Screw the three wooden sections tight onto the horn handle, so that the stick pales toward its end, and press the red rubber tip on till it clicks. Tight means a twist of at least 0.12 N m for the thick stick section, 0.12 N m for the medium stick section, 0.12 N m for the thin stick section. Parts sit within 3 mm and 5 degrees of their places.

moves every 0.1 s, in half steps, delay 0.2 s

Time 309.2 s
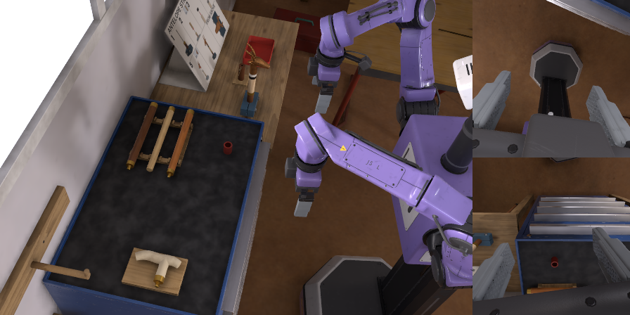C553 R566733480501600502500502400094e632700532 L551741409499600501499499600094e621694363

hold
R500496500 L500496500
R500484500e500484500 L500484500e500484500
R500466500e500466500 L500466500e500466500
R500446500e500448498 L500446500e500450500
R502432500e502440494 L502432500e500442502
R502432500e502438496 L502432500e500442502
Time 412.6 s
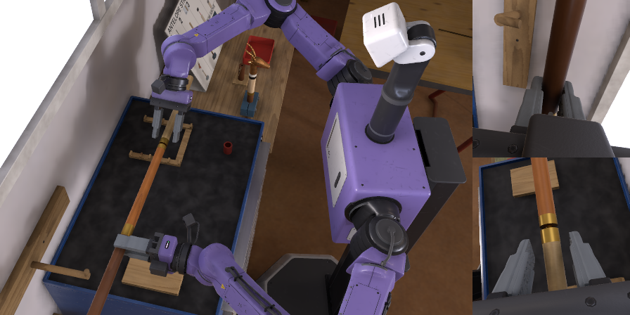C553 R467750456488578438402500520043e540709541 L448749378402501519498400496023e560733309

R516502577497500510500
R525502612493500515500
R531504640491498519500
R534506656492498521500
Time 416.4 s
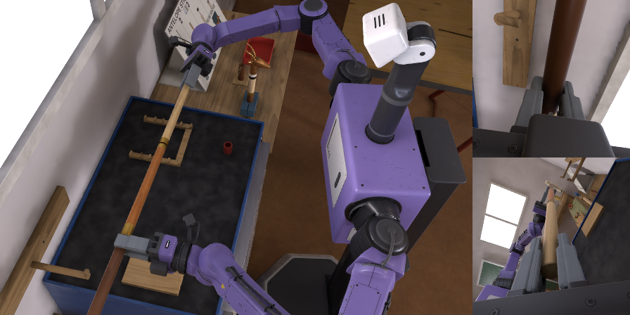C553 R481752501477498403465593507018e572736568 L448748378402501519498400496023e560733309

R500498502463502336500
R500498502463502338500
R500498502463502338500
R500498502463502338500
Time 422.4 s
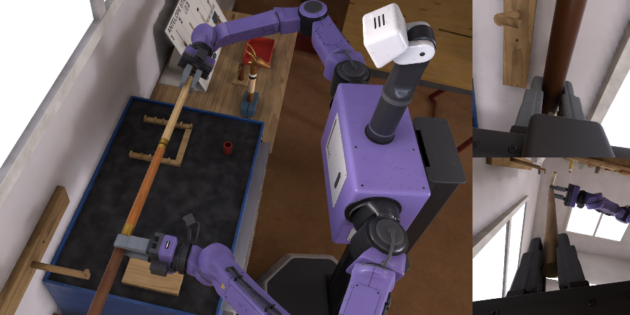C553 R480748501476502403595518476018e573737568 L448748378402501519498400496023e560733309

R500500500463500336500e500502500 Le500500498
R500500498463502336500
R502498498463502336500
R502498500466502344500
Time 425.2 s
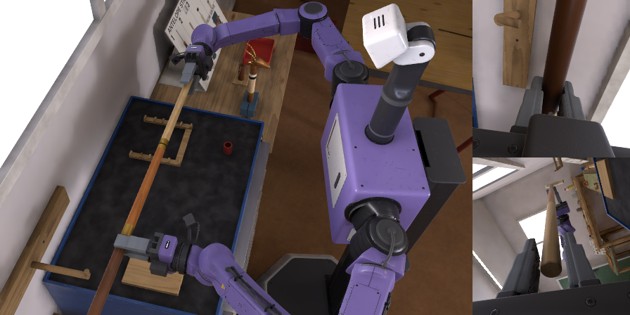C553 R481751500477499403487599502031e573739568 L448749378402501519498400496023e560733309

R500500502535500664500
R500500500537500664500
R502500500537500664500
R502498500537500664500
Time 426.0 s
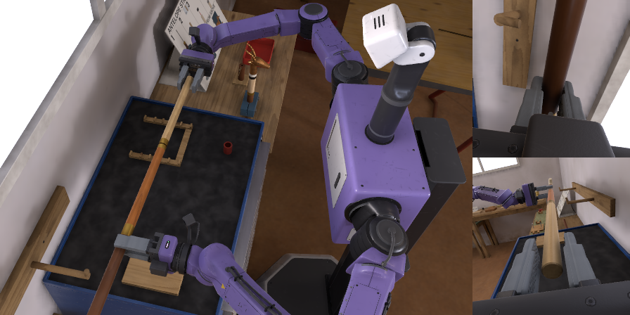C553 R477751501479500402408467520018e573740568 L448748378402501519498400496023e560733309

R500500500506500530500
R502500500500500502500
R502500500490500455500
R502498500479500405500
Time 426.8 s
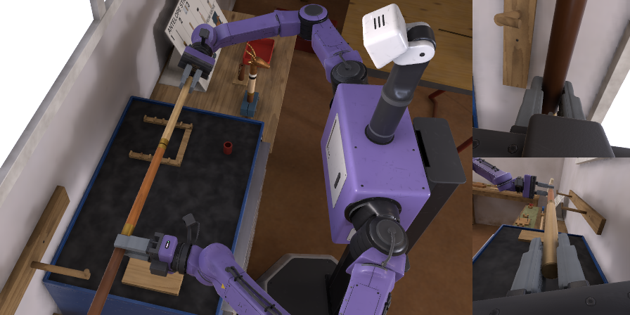C553 R477752501479499402403484521018e573741568 L448748378402501519498400496023e560733309

R502498500463500338500
R502498500463500336500
R502498500463500336500
R502498500463500336500
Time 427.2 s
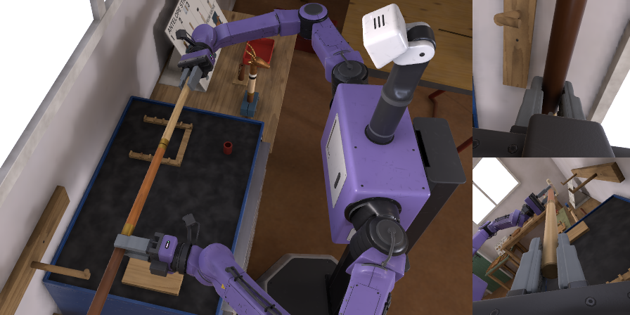C553 R480752501478498402427566515018e573740568 L448748378402501520498400496023e560733309

R500498500463500336500
R500498500463500336500
R500498500463500336500
R502498500463502336500
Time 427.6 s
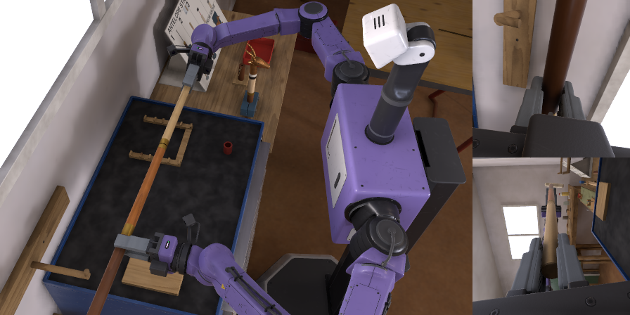C553 R481751500476499403515599495018e573738568 L449748378402501520498400496023e560733309

R502498500463502336500
R502498500463502336500e502502500 Le500500498
R502498500463500336500
R500500500463500336500
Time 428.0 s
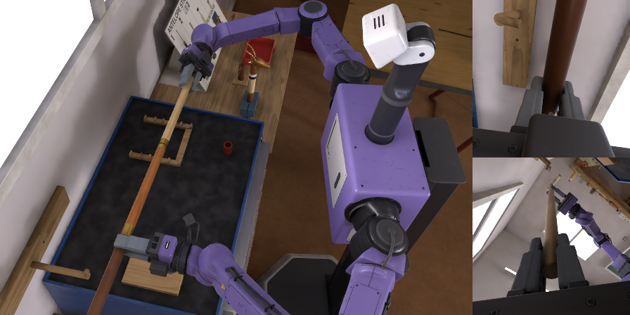C553 R481748500476501403584550479018e573738568 L448748378402501520498400496023e560733309

R500500500463500336500
R500498500463500336500
R502498500463500336500
R502498500463500336500
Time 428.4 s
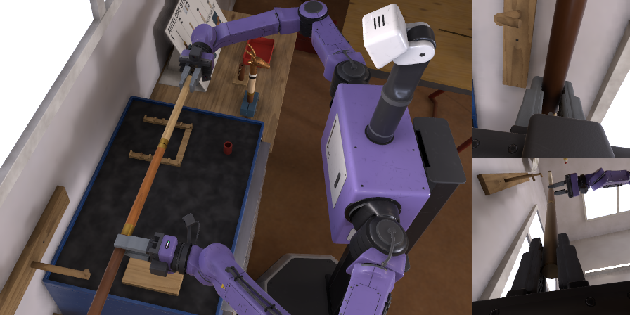C553 R479747501476502403594474477018e573737568 L448748378402501519498400496023e560733309

R502500500463500336500
R500498500466500352500
R500498500485500433500
R500498500506500528514
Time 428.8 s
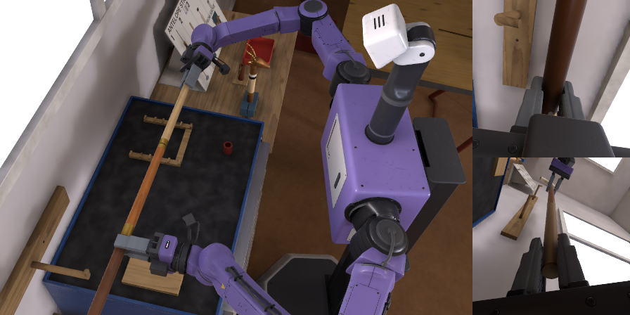C553 R477748501478502402539409489018e572736568 L448748378402501519498400496023e560733309

R502500500522500605513
R502500500531500644500
R502500502534500658500
R502500502535500664500
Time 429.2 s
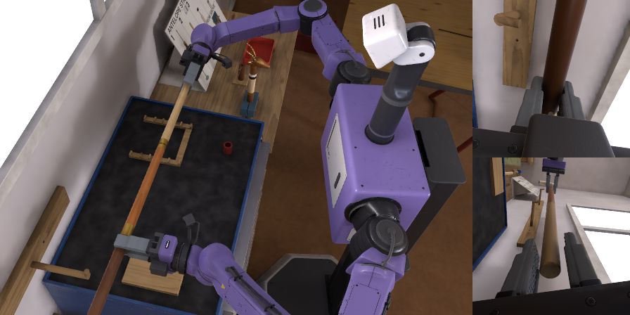C553 R477747501478502402546412487031e572736568 L448749378402501519498400496023e560733309

R502500500537500664500
R502500500537500664500e502512500 Le500500498
R502498500537500664500
R502500500537500664500
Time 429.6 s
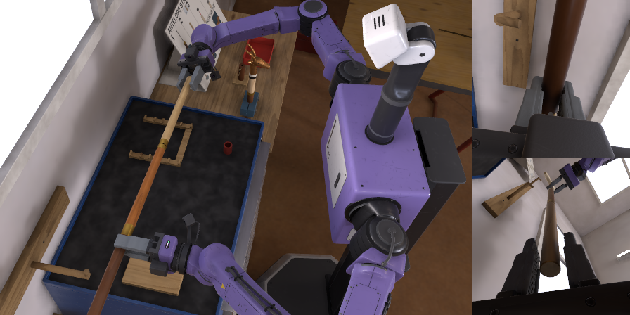C553 R479747501476502403595481476031e573737568 L448749378402501519498400496023e560733309

R502500502537500664500
R500500502535500664500
R500500500535500664500
R500498500535500664500
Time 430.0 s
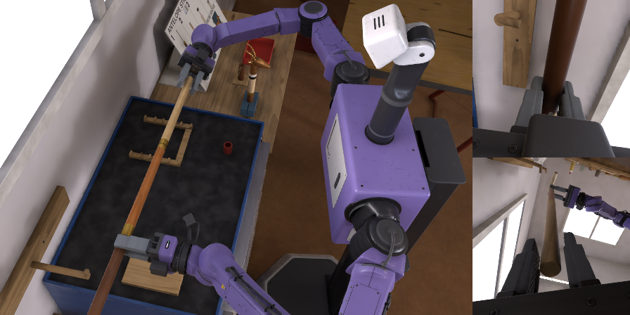C553 R481749500475500403567572483031e573738568 L448749378402501519498400496023e560733309

R502498500537500664500
R502498500537500664500
R502498500537500664500
R502500500537500664500
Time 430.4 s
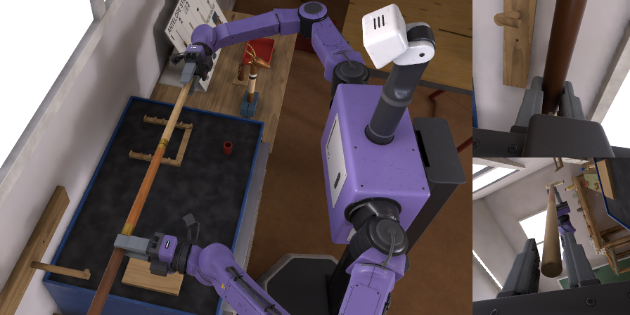C553 R481751500476498403487599501031e573739568 L448749378402501519498400496023e560733309

R502500500537500664500
R500500500537500664500
R502500502537500664500
R502500502535498664500e500512498 Le500500498
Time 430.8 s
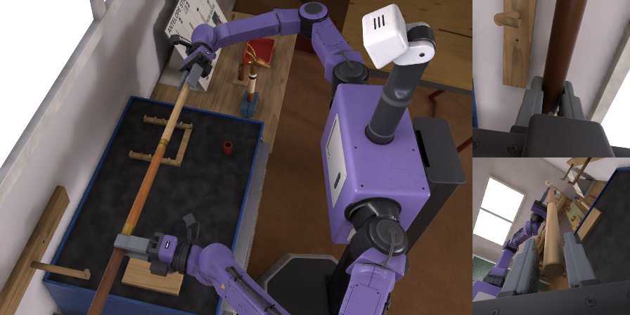C553 R479752501478498403423561517031e573739568 L448748378402501519498400496023e560733309

R502500502537498664500
R502500500534498656500
R500500500525500616500
hold
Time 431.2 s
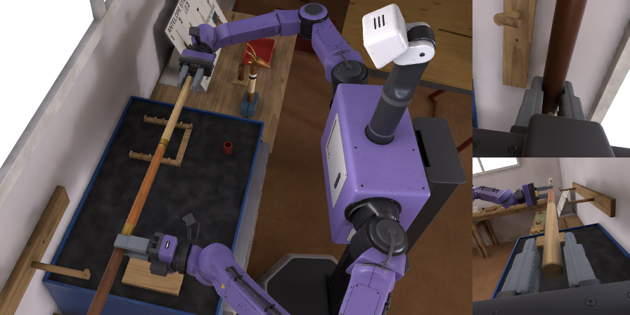C553 R477751501480500402408467519031e573741568 L448748378402501519498400496023e560733309

R500500500506500530500
hold
hold
R502498500
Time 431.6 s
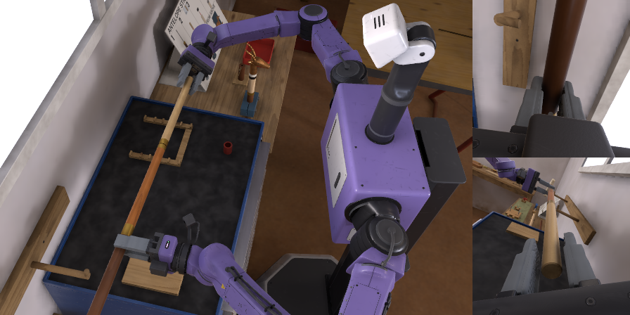C553 R477751501480500402422440516031e573741568 L448748378402501519498400496023e560733309

R502498500500500500478
hold
hold
hold
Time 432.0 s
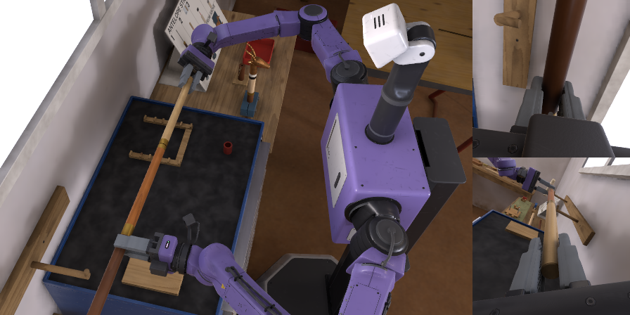C553 R477751501480500402422440516018e573741568 L448748378402501519498400496023e560733309

R502500502497500492500
R502500500488500453500
R502500500479500405500
R502500500469500366500
R502500500466500346500
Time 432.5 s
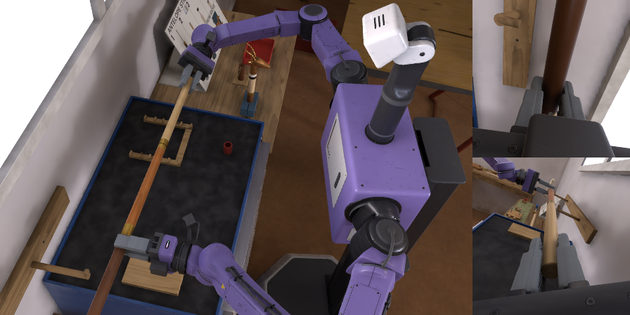C553 R477751501479500402409464519018e573741568 L448748378402501519498400496023e560733309

R500500500463500340500
R500498500463500338500
R500498500463500336500
R502498500463500336500
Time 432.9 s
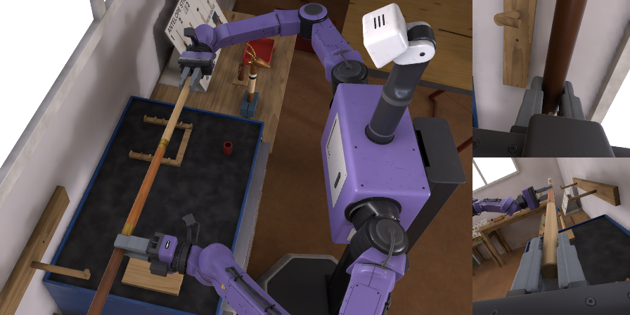C553 R479752501478498402414548518018e573740568 L448748378402501519498400496023e560733309

R502498500463500336500
R502498500463500336500
R502498500463500336500
R502500500463500336500
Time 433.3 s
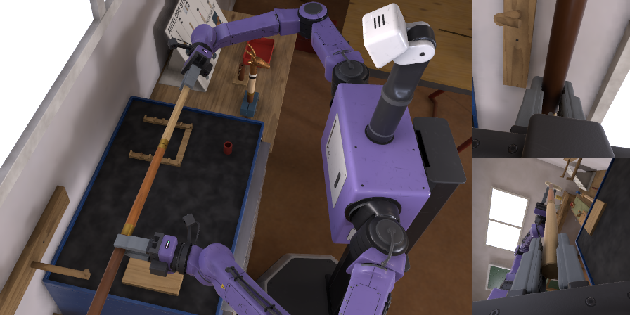C553 R481752500477498403472596505018e573739568 L448748378402501520498400496023e560733309

R500498500463502336500e502500498
R500498500463502336500
R500498500463500336500
R500500500463502336500
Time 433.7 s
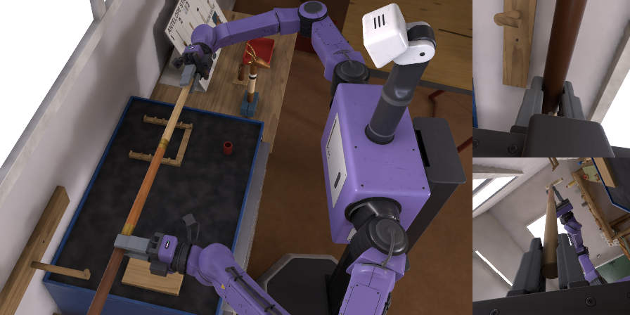C553 R481749500476500403564575484018e573738568 L448748378402501520498400496023e560733309

R500500500463502336500
R502498500463502336500
R502498500463502336500
R502498500463500336500
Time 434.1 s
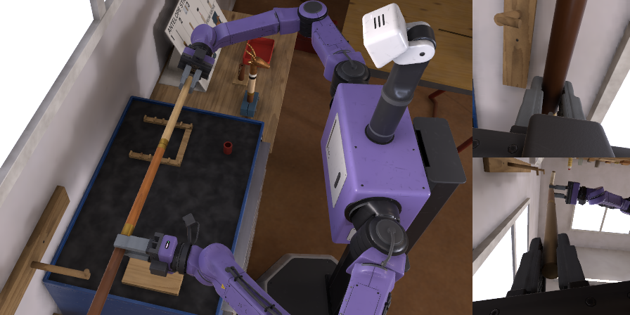C553 R480748500476502403597507476018e572738568 L448749378402501519498400496023e560733309

R500500500463500336500
R500500500463500336500
R500500500463500336500
R502498500466500352500
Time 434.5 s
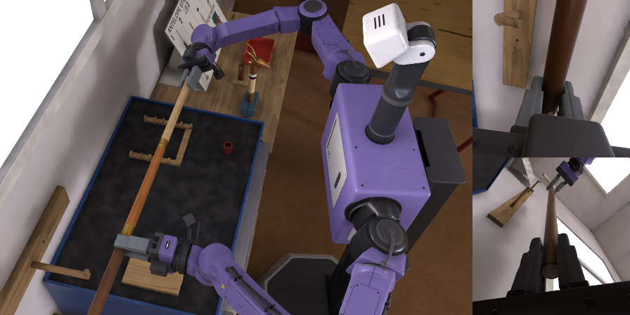C553 R478747501478502403566427483018e572736568 L448748378402501519498400496023e560733309

R502498500485500431500
R502498500506500526514
R502500500522500601513
R502500500529500640500
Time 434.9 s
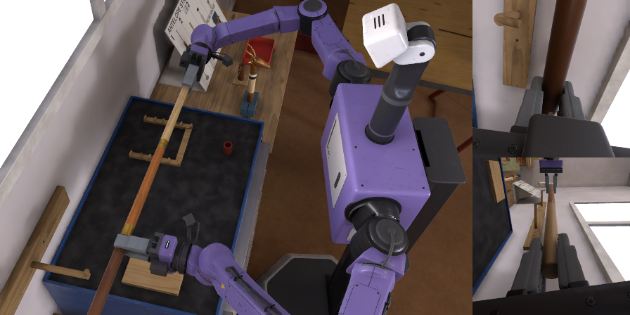C553 R477748501479502402522403493032e572736568 L448748378402501519498400496023e560733309

R502500500532500652500
R502500500534500656500e502512500 Le500500498
R500498500534500658500
R500500500537500660500
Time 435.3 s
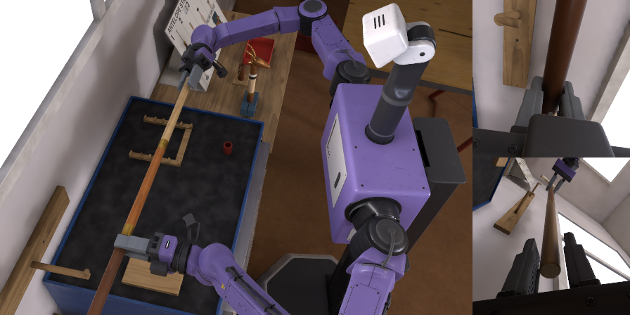C553 R479747500477502403582447479031e572737568 L448749378402501519498400496023e560733309

R500498500535500660500
R502500500535500660500
R502500500534500658500
R502500500534500658500
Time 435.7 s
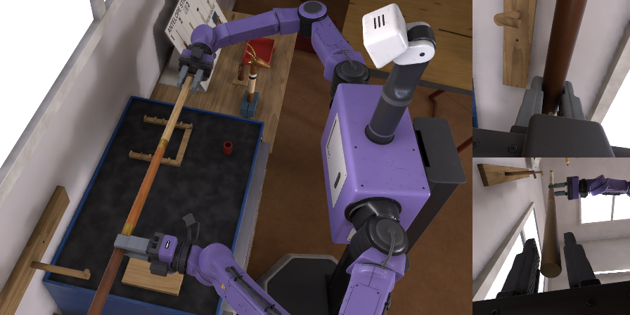C553 R481748500476500403589540478031e572738568 L448748378402501519498400496023e560733309

R502498502534500658500
R502500502534500658500
R500498502535500660500
R500500502535502660500
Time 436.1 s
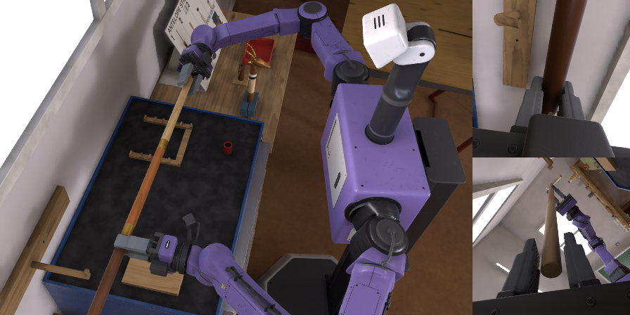C553 R481750500476499403538592490031e572739568 L448748378402501519498400496023e560733309

R500500500534502658500
R502500500534500658500
R502498502534500658500
R502500502536500658500e502510498
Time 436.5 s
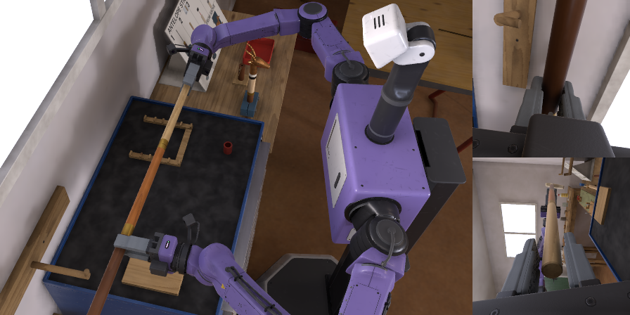C553 R480752500477498403456590508031e573739568 L448748378402501519498400496023e560733309

R500498502535500660500
R502500500535500660500
R502500500535500660500
R502500500534500650469
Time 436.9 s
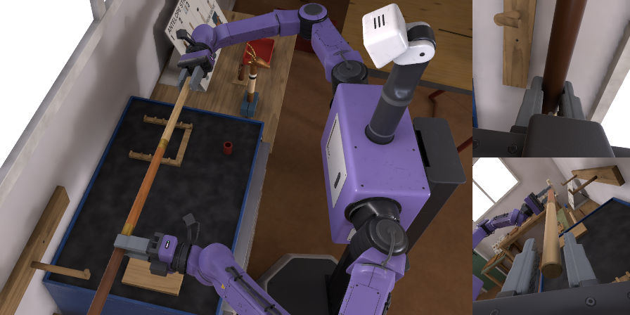C553 R478752501479498402405524520031e573741568 L448748378402501519498400496023e560733309

R502500500525500610500
R502500500515500565500
hold
R500500500500500502500
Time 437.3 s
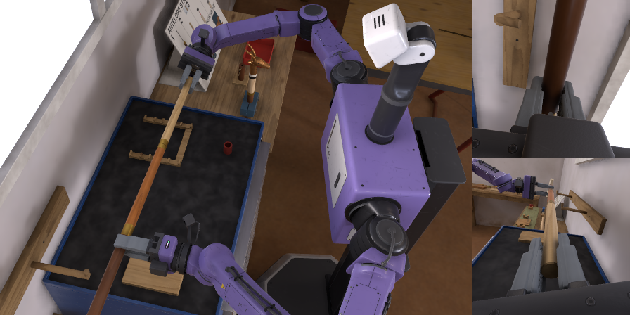C553 R477751501479500402412456519018e573741568 L448748378402501519498400496023e560733309

R500498500491500457500
R500498500481500407500
R502498500472500370500
R502500500466500352500
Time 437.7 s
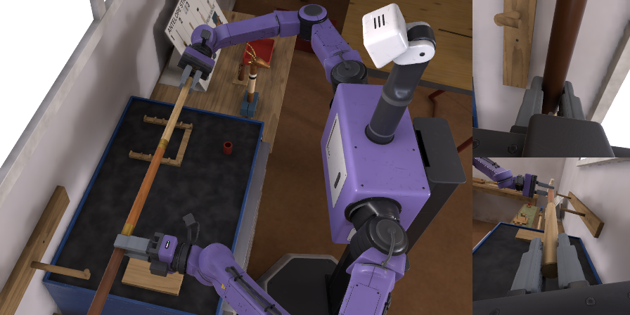C553 R477752501479499402404480520018e573741568 L448749378402501519498400496023e560733309

R502500500466500346500
R502498500466500342500
R502498500466500342500
R502498498464500342500
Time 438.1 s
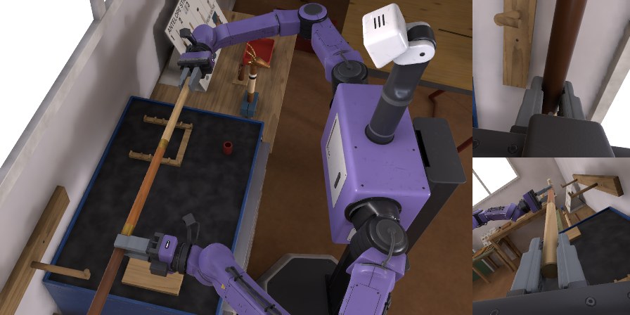C553 R479752500478498402421559517018e573740568 L448748378402501519498400496023e560733309

R502500498464500342500
R502500500464500342500e500500498
R500500500463500340500
R500498500463500340500
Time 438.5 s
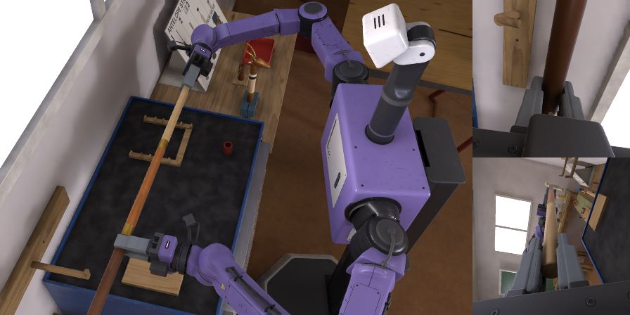C553 R481751500476498403482598503018e573739568 L448748378402501520498400496023e560733309

R500498500464500342500
R502498500464500342500
R502498500464500342500
R502498498464500342500
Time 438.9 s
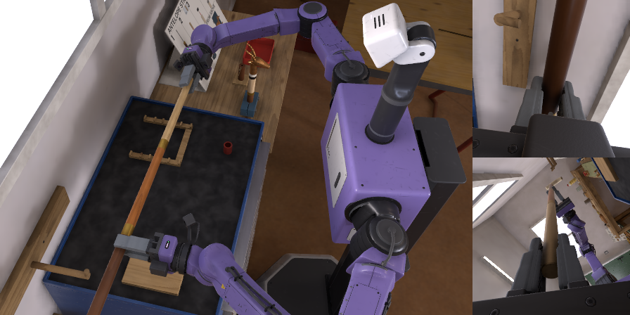C553 R481749500476500403561577484018e573738568 L448748378402501519498400496023e560733309

R502498500464500342500
R500498500464500342500
R502498500464500342500
R502498500464500342500e500502500 Le500500498
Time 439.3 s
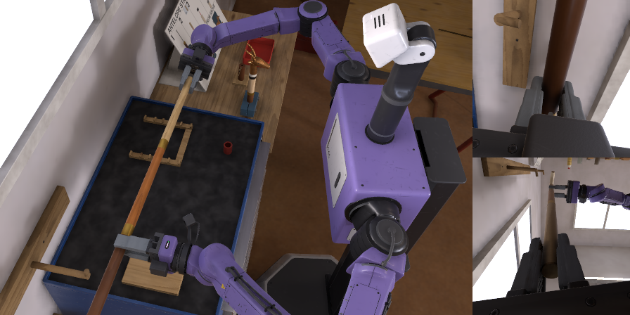C553 R480748500476502403597502476018e572737568 L448748378402501519498400496023e560733309

R502498500464502342500
R502500500463502340500
R500500500463502340500
R500498500466500348500
